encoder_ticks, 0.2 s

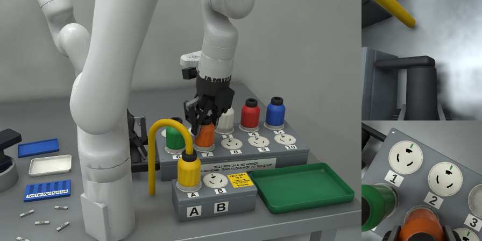R joints -43 19 -32 130 -1 33 88, 349 -363 122, 5 17 -98, 96 -27 0, 47. L joints 57 46 -16 110 -43 -5 117, 249 -221 36, 8 -50 -86, -65 63 -42, 29. Camera -339 -800 557, 71 53 -46, 60 -80 0
1555,2267,1688,3531,2040,2418,3051,47,2694,2570,1869,3295,1563,1990,3377,29

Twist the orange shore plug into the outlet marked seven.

1551,2262,1687,3530,2037,2422,3050,64,2698,2575,1875,3295,1561,1994,3377,0
